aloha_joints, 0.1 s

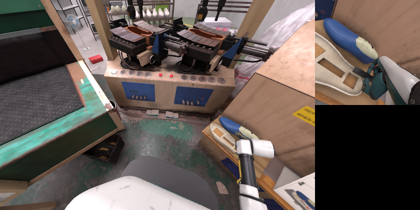R joints 5 22 88 -7 -66 36, 448 -446 784, -8 -13 -99, 83 -56 0, 5, tips 18 32 106, 18 61 108, 6 44 63, -10 41 56, -22 41 52. Torso joints 382. Base. Head 19 50. Camera 72 21 1478, 59 21 -78, 33 -94 -1
[0.087, 0.378, 1.536, -0.117, -1.145, 0.626, 0.06, 0.018, 0.032, 0.106, 0.018, 0.061, 0.108, 0.006, 0.044, 0.063, -0.010, 0.041, 0.056, -0.022, 0.041, 0.052, 0.382, 0.000, 0.000, 0.000, 0.336, 0.871]

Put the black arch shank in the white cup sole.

[0.137, 0.236, 1.515, -0.290, -1.198, 0.590, 0.00, 0.018, 0.037, 0.104, 0.019, 0.055, 0.105, 0.006, 0.044, 0.063, -0.010, 0.043, 0.056, -0.022, 0.042, 0.051, 0.382, 0.000, 0.000, 0.000, 0.336, 0.871]
